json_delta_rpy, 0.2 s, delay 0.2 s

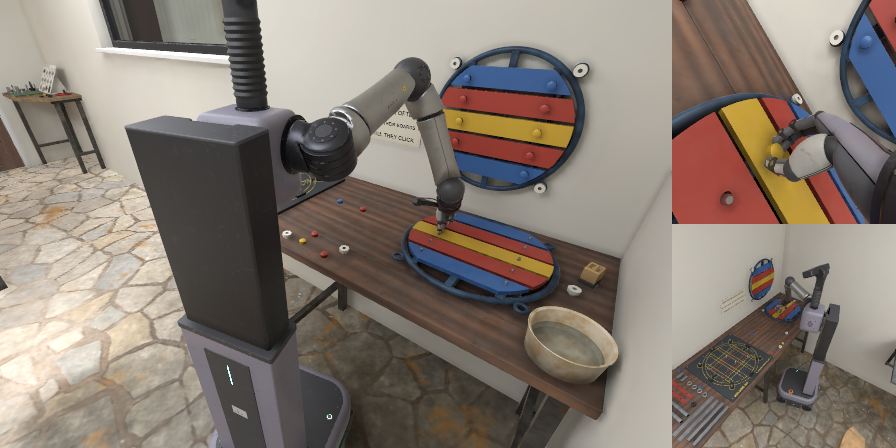R 425 -376 54, 0 0 -100, 100 -1 0, 18, tips 13 23 104, 20 53 105, 6 54 105, -8 36 46. Base. Camera -509 -429 594, 79 35 -51, 40 -92 0

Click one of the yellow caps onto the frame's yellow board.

{"arm": {"position": {"x": 0.1, "y": -1.5, "z": 12.0}, "grip": 0.30, "thumb": {"thumb_x": -0.1, "thumb_y": 2.9, "thumb_z": -0.1}, "index": {"index_x": -0.4, "index_y": -1.7, "index_z": 0.0}, "middle": {"middle_x": 0.0, "middle_y": -2.7, "middle_z": 0.0}, "ring": {"ring_x": 0.0, "ring_y": -1.6, "ring_z": 4.6}}}
